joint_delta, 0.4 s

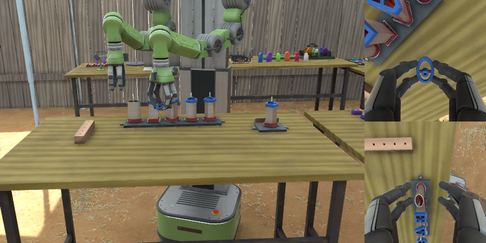R joints 6 -24 88 51 117 152 -89, 472 -238 169, 0 0 -100, -94 -34 0, 56, tips 18 -36 147, 18 36 146, -18 36 146, -18 -35 146. L joints -23 17 48 42 50 -135 -40, 563 -3 122, 1 0 -100, 39 92 0, 27, tips 19 21 146, 18 -22 146, -18 -20 146, -18 20 145. Torso joints 777. Base. Camera 1782 469 478, -91 -29 -31, -30 95 -2

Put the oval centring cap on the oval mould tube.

R606525454498546440443501t500500500i500500500m500500500r500500500 L398505559478567410432485t499481492i500529487m500527488r500473489 B500500500
